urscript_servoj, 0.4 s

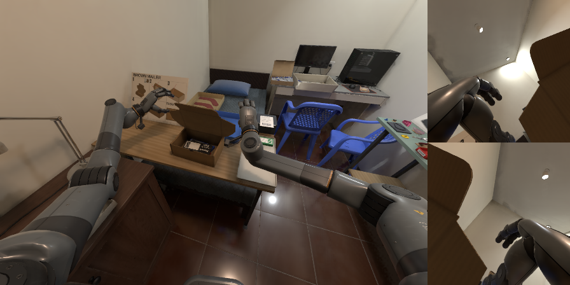R joints 53 46 -69 92 -44 -58 112, 723 -69 213, 90 4 -44, 44 2 90, 66, tips 17 5 124, 27 88 125, 6 88 124, -16 88 121. L joints 50 31 18 46 107 -61 -82, 797 300 214, 66 -61 -43, -31 29 -90, 67, tips 17 -5 124, 27 -88 125, 6 -88 124, -16 -88 121. Torso joints 624. Base. Head 5 42. Camera 133 8 555, 74 7 -67, 9 -100 0
servoj([0.9244, 0.8000, -1.2004, 1.5990, -0.7633, -1.0042, 1.9622]) # right
rq_move(79) # right
set_thumb([0.017, 0.005, 0.124]) # right
set_index([0.027, 0.088, 0.125]) # right
set_middle([0.006, 0.088, 0.124]) # right
set_ring([-0.016, 0.088, 0.121]) # right
servoj([0.8639, 0.5422, 0.3148, 0.8046, 1.8757, -1.0669, -1.4229]) # left
rq_move(78) # left
set_thumb([0.017, -0.005, 0.124]) # left
set_index([0.027, -0.088, 0.125]) # left
set_middle([0.006, -0.088, 0.124]) # left
set_ring([-0.016, -0.088, 0.121]) # left
set_torso([0.624])
set_base([0.000, 0.000, 0.0000])
set_head([0.0888, 0.7322])

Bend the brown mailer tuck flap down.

servoj([0.8591, 0.8577, -1.2166, 1.7881, -0.8438, -1.1391, 1.9355]) # right
rq_move(78) # right
set_index([0.028, 0.088, 0.125]) # right
set_middle([0.006, 0.087, 0.124]) # right
servoj([0.7824, 0.5957, 0.2690, 1.0680, 1.9053, -1.0157, -1.2162]) # left
set_base([0.000, 0.000, 0.0002])
